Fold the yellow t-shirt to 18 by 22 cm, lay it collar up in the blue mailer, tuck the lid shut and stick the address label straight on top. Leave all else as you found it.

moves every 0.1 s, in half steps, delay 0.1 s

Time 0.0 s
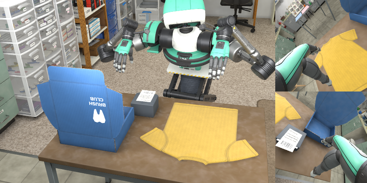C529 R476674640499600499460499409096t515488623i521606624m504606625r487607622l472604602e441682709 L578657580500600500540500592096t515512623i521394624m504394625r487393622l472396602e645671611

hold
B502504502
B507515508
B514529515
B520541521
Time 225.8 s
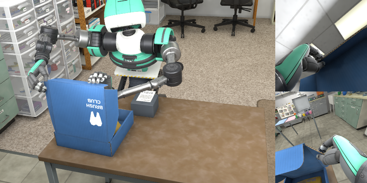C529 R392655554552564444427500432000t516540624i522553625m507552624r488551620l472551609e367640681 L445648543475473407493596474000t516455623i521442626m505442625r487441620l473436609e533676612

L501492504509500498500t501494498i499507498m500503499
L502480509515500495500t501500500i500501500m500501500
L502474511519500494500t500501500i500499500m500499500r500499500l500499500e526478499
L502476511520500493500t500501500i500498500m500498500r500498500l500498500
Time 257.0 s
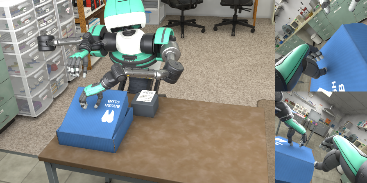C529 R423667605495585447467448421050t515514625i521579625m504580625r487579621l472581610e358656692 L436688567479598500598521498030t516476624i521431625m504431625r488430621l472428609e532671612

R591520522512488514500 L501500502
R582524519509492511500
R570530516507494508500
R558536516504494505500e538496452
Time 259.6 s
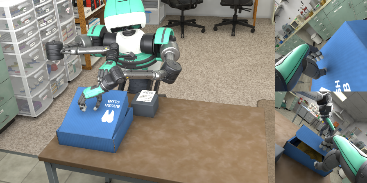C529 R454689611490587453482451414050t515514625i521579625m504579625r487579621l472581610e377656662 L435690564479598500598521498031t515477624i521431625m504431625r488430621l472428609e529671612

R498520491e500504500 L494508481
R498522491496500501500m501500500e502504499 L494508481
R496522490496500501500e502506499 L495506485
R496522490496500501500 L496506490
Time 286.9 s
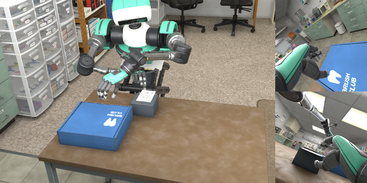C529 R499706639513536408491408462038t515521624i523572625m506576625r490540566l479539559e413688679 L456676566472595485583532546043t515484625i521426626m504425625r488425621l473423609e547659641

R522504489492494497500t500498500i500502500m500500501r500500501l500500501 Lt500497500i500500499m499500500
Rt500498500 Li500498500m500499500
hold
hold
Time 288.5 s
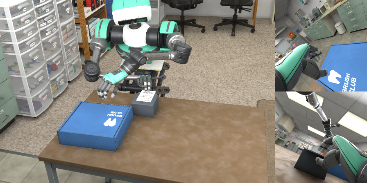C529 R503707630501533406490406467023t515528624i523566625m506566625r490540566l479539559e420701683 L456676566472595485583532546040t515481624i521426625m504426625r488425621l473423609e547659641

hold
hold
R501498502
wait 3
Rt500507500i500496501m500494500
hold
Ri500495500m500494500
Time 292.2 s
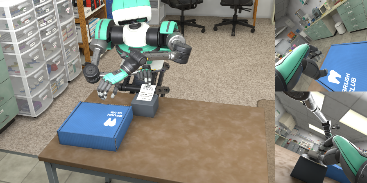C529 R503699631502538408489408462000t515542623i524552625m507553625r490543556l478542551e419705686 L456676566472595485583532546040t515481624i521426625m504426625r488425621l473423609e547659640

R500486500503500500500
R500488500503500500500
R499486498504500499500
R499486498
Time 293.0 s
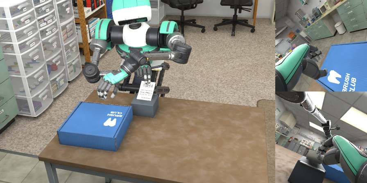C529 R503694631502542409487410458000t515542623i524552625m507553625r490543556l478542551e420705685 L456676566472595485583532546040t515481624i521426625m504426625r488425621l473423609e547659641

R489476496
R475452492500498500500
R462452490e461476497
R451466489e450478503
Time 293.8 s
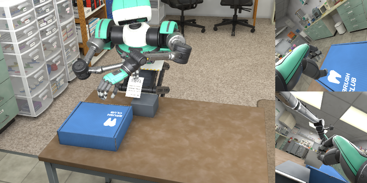C529 R486684626504542409489410458000t515542623i524552625m507553625r490543556l478542551e404699688 L456676566472595485583532546040t515481624i521426625m504426625r488425621l473423609e547659641

R401494477500498500500e409472557
R404496475t502514494e418470561
R410498469499498498500e432472556
R420500466e445474550
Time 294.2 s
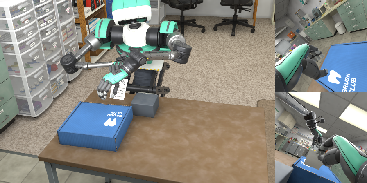C529 R466683621505542410489410457000t515542623i524552625m507553625r490543556l478542551e386693699 L456676566472595485583532546040t515481624i521426625m504426625r488425621l473423609e547659641

R428504462e459478544
R435506461498500501500e469480537
R442510463e477486528
R451510468
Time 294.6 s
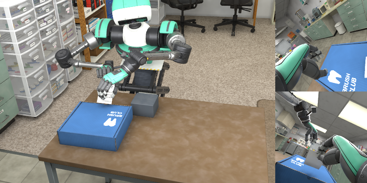C529 R451685613506542410489410457000t515542623i524552625m507553625r490543556l478542551e376688708 L456676566472595485583532546040t515481624i521426625m504426625r488425621l473423609e547659641

R472506479500498500500
hold
hold
hold
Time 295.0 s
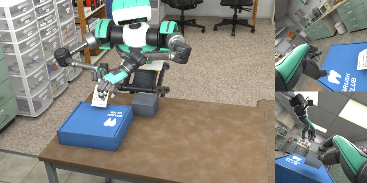C529 R446686609507542410490410457000t515542623i524552625m507553625r490543556l478542551e374687711 L456676566472595485583532546040t515481624i521426625m504426625r488425621l473423609e547659641

hold
B503500500
B509500500
R499500498 B516500500
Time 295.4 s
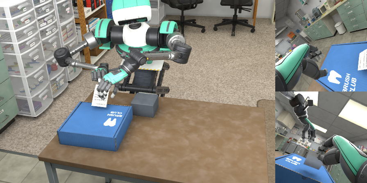C529 R446686609507542410490410457000t515542623i524552625m507553625r490543556l478542551e374687711 L456675566472595485583532546040t515481624i521426625m504426625r488425621l473423609e547659640

B522501500
B527501500
B530501500
B531501500
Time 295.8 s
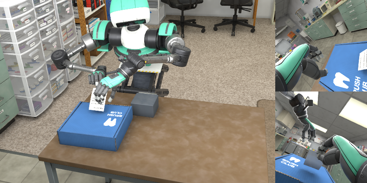C529 R443686599506542410490410457000t515542623i524552625m507553625r490543556l478542551e372687703 L454676556472595485583532546040t515481624i521426625m504426625r488425621l473423609e544659632

B531501500
Ri498492497m499495498 B529500500
B526500500
B521500500
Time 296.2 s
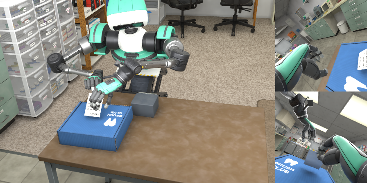C529 R440686587507542410490410457000t515542623i524552625m507553625r490543556l478542551e368687690 L450676543472595485583532546040t515481624i521426625m504426625r488425621l473423609e541659620

B516501500
B509501500
hold
hold
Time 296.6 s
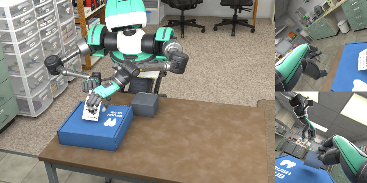C529 R439686581507542410490410457000t515542623i524552625m507553625r490543556l478542551e367687684 L449676538472595485583532546040t515481624i521426625m504426625r488425621l473423609e539659613

hold
hold
hold
hold
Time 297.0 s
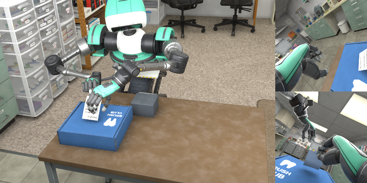C529 R439686581506542410490410457000t515542623i524552625m507553625r490543556l478542551e367687684 L449676538472595485583532546040t515481624i521426625m504426625r488425621l473423609e539659613

hold
R497500497 L495500504502502499500
R495502491 L489506509502506496500
R494504487 L485508513500508494500
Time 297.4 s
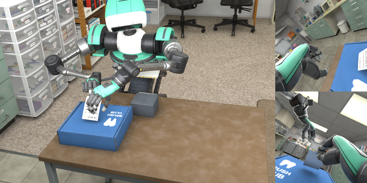C529 R438686581506542410490410457000t515542623i524552625m507553625r490543556l478542551e367687684 L448676539472595486584531545040t515481624i521426625m504426625r488425621l473423609e539659613

R492504488 L485510516502508493500
R494506490 L483512517505508493500
R495506491 L480514520503510492500
R496508493 L479516521503512492500
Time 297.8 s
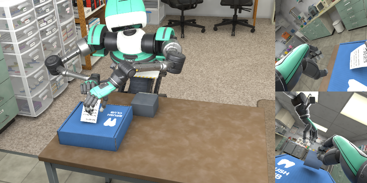C529 R437687578506542410490410457000t515542623i524552625m507553625r490543556l478542551e367687683 L445679542476597490588526540040t515481624i521426625m504426625r488425621l473423609e535659613

R496510495 L478518524502512490500
R498512501 L475522529504512489500
R500512506502502499500 L473526534505514488500
R501514507504502499500 L472530535504516486500
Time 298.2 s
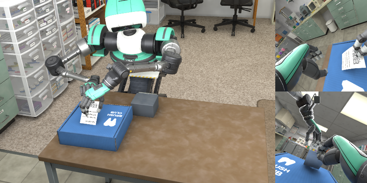C529 R436690578506542410490410457000t515542623i524552625m507553625r490543556l478542551e367688683 L440683548483598494593518533040t515481624i521426625m504426625r488425621l473423609e530659613

R502516506504500499500 L472532538502516487500
R502516509 L478532535504514489500
R502514509504500499500 L484530530502512490500
R502514506 L488526526502510493500
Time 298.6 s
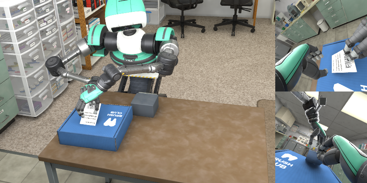C529 R437693579506545411489411455000t515542623i524552625m507553625r490543556l478542551e367689684 L435690555491600498597509523040t515481624i521426625m504426625r488425621l473423609e525660613

R502512506504500499500 L488524523500508494500
R502512506e498496501 L493522519502506496500
R500510506503500500500 L494520518502504496500
R501508504 L497516515500504497500
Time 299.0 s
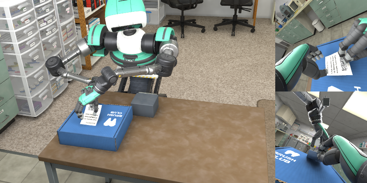C529 R437696580507547412488413453000t515542623i524552625m507553625r490543556l478542551e367690685 L433695560495600499598505517040t515481624i521426625m504426625r488425621l473423609e523662613

R502508506503500500500 L499514511
L501508507
L501504504502500499500
R500500500 Le500492500
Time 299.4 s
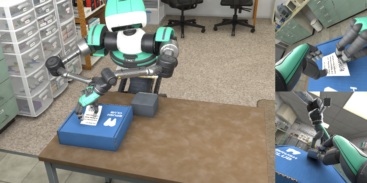C529 R437697581507548413488413451000t515542623i524552625m507553625r490543556l478542551e367690685 L433698562496600499599504516040t515481624i521426625m504426625r488425621l473423609e524664613

L500498500
hold
L500498500
R501498502500502500500
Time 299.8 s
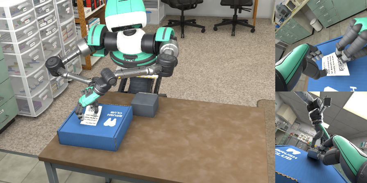C529 R437698581507548413488413451000t515542623i524552625m507553625r490543556l478542551e367690685 L433698562497600500599503516040t515481624i521426625m504426625r488425621l473423609e524663613

R503498500500504500500
R504500499500506500500
R504500499500506500500
R506500500500506500500
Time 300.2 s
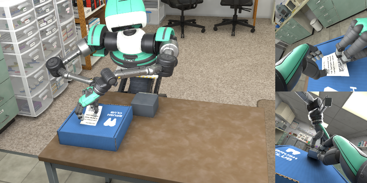C529 R438698581504548412487413452000t515542623i524552625m507553625r490543556l478542551e368691684 L433698562497600500599503516040t515481624i521426625m504426625r488425621l473423609e524663613

R504498502500506500500
hold
hold
hold
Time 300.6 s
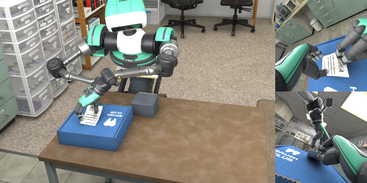C529 R438697581501548412485413452000t515542623i524552625m507553625r490543556l478542551e369692682 L433698562497600500599503516040t515481624i521426625m504426625r488425621l473423609e524663613

L500504503
L500512503
L500518503
L500518503
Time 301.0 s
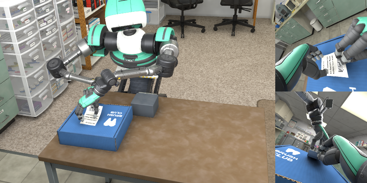C529 R438697581501548412485413452000t515542623i524552625m507553625r490543556l478542551e370692682 L433700562497600500599503516040t515481624i521426625m504426625r488425621l473423609e524663613

R500500500t502513495i498492496m499494497 L498516504
L498514504
L500508503
hold
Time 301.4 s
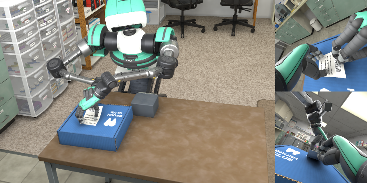C529 R438697581501548412485413452000t515542623i524552625m506553625r490543556l478542551e370692682 L433703563497600500599503516040t515481624i521426625m504426625r488425621l473423609e525665613

hold
hold
L500502500
L500504500
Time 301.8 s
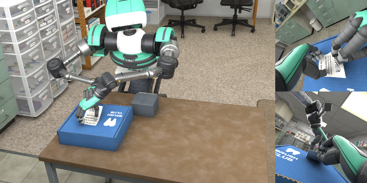C529 R438697581501548412485413452000t515542623i524552625m506553625r490543556l478542551e370692682 L433703563497600500599503516040t515481624i521426625m504426625r488425621l473423609e525665613

L500506500
L500508500
hold
hold
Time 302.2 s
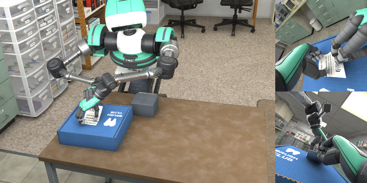C529 R438697581501548412485413452000t515542623i524552625m506553625r490543556l478542551e370692682 L433704562497600500599503516039t514480624i521426625m504426625r488425621l473423609e525666613

L500506500
hold
Lt501501500
Lt501501500
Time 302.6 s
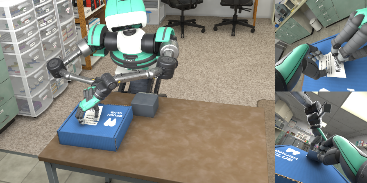C529 R438697581501548412485413452000t515542623i524552625m506553625r490543556l478542551e370692682 L433704562497600500599503516039t514480624i521426625m504426625r488425621l473423609e525666613

hold
L500506503t502501500
hold
Lt502501501
Rt502510497i498494498m500495498
Rt501503499i499498499m500498499
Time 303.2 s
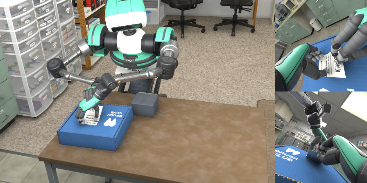C529 R438697581501548412485413452000t515542623i524552625m506553625r490543556l478542551e370692682 L433704562497600499599503516040t514480624i521426625m504426625r488425621l473423609e525666613

Rt500499500i500501500m500501500 L500508500
Rt500499500m500501500 Lt503502500
Rt500498500i500502500m500502500
Rt500497500i500503500m500503500
